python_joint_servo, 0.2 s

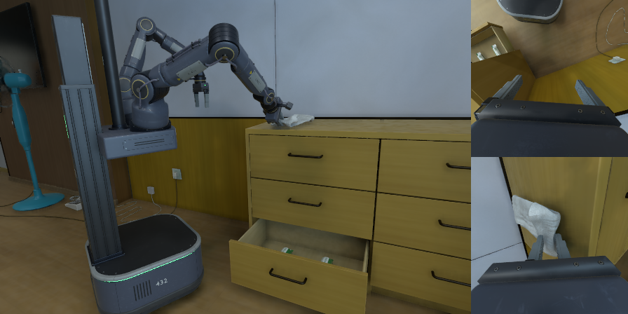R joints 54 54 46 95 -44 4 -118, 630 -291 773, 74 36 -57, -51 -25 -82, 24. L joints -16 28 -8 101 -19 56 21, 456 170 851, 0 0 -100, 0 100 0, 110. Torso joints 403. Camera -258 -1247 921, 53 81 -24, 83 -56 -5
right.servo_j([0.942, 0.939, 0.797, 1.656, -0.760, 0.061, -2.060])
right.gripper.move(0.024)
left.servo_j([-0.288, 0.490, -0.145, 1.763, -0.338, 0.977, 0.359])
left.gripper.move(0.110)
torso.move(0.403)

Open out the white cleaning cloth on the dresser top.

right.servo_j([0.942, 0.939, 0.798, 1.655, -0.759, 0.063, -2.059])
right.gripper.move(0.036)
